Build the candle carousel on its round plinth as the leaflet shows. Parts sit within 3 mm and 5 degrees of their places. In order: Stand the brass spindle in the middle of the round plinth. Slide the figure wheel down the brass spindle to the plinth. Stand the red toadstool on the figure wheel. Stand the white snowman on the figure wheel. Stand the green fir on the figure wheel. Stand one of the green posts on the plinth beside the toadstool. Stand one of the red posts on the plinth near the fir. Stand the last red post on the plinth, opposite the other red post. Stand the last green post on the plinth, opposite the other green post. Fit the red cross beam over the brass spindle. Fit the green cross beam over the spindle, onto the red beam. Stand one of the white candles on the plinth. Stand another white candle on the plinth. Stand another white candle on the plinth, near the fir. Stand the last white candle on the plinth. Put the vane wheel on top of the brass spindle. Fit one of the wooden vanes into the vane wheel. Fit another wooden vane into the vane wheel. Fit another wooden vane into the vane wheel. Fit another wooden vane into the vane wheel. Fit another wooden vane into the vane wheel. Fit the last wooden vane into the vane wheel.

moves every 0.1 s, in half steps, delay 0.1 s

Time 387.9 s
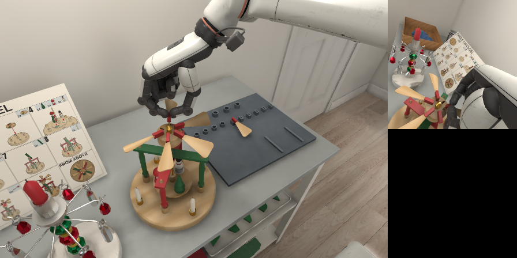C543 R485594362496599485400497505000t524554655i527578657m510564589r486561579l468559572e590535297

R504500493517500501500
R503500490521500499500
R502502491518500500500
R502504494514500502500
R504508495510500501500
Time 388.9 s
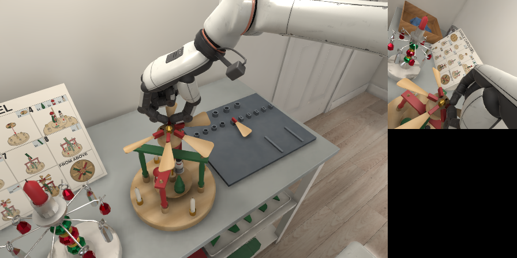C543 R485597360496600504400496504000t524554655i527578657m510564589r486561579l468559572e595533290

hold
R504498501500508500500
R506498502500520500500
R506498502500528500500
R509498502500534500500
R511498499500536500500
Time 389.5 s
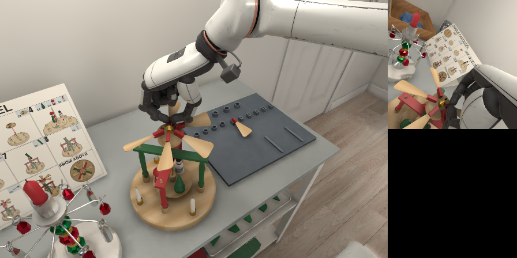C543 R486597361497600503402497517000t524554655i527578657m510564589r486561579l468559572e597533288

R511496496503536500500
R509498495503536500500
R509498495501536498500
R509498495500534500500
R508498496500534500500
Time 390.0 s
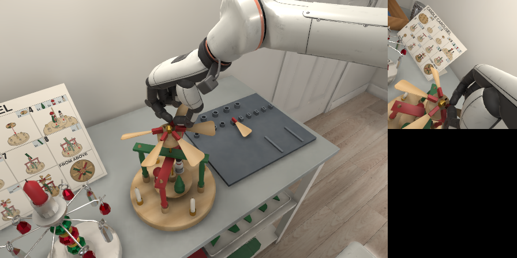C543 R489597360499600504415497553000t524554655i527578657m510564589r486561579l468559572e603532282

R508498494501536498500
R508498494501536498500
R507498495501536498500
R507500495501536498500
R505500494501534498500
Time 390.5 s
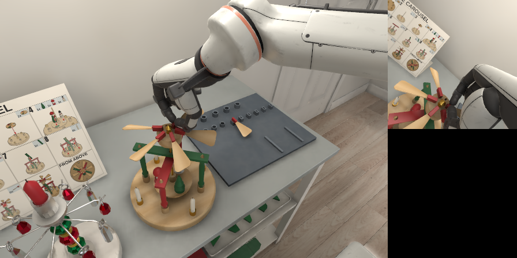C543 R490597359500600504438497578000t524554655i527578657m510564589r486561579l468559572e604532281

R505498494501530498500
R504498495501522498500
R503498497500510500500
hold
hold
